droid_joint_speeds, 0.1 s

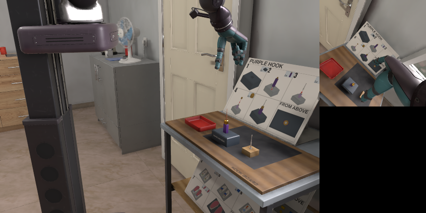R joints 46 52 45 109 148 -7 153, 542 4 306, 0 0 -100, 81 59 0, 96, tips 15 -12 123, 23 106 124, 6 106 125, -10 40 66, -21 39 60. Torso joints 901. Base. Camera 274 -898 461, 3 95 -32, 100 -4 -3

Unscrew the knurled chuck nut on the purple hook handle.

[-0.02, 0.02, -0.02, 0.00, -0.08, 0.03, 0.07, 0.00, 0.000, 0.000, 0.000, 0.000, 0.000, 0.000, 0.000, 0.000, 0.000, 0.000, 0.000, 0.000, 0.000, 0.000, 0.000, -0.087, 0.000, 0.000, 0.00]
